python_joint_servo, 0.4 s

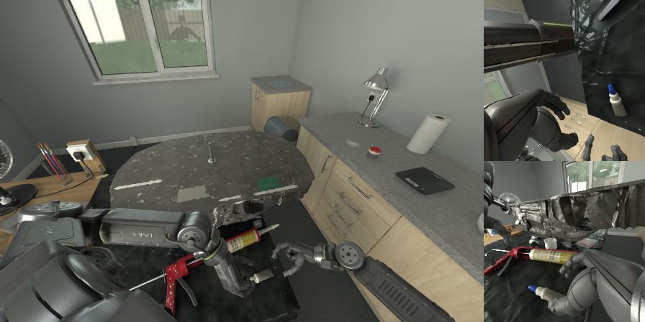R joints 47 26 -77 85 106 -44 -8, 401 63 1002, -61 41 -68, 58 82 -2, 43, tips 13 11 104, 20 67 105, 6 68 105, -8 34 55, -18 33 50. L joints 8 71 -43 140 -103 46 48, 306 125 1066, 63 -55 -55, 78 43 46, 31, tips 13 -17 104, 20 -61 106, 5 -61 105, -8 -34 55, -18 -33 50. Torso joints 919. Camera 128 45 1602, 68 40 -62, 51 -86 0
right.servo_j([0.823, 0.460, -1.351, 1.477, 1.843, -0.772, -0.140])
right.gripper.move(0.043)
right.move_thumb(0.013, 0.011, 0.104)
right.move_index(0.020, 0.067, 0.105)
right.move_middle(0.006, 0.068, 0.105)
right.move_ring(-0.008, 0.034, 0.055)
right.move_little(-0.018, 0.033, 0.050)
left.servo_j([0.132, 1.233, -0.745, 2.442, -1.795, 0.811, 0.845])
left.gripper.move(0.031)
left.move_thumb(0.013, -0.017, 0.104)
left.move_index(0.020, -0.061, 0.106)
left.move_middle(0.005, -0.061, 0.105)
left.move_ring(-0.008, -0.034, 0.055)
left.move_little(-0.018, -0.033, 0.050)
torso.move(0.919)

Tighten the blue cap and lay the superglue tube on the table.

right.servo_j([0.830, 0.470, -1.344, 1.483, 1.851, -0.786, -0.139])
right.move_thumb(0.013, 0.012, 0.104)
right.move_index(0.020, 0.068, 0.105)
left.move_thumb(0.013, -0.018, 0.104)
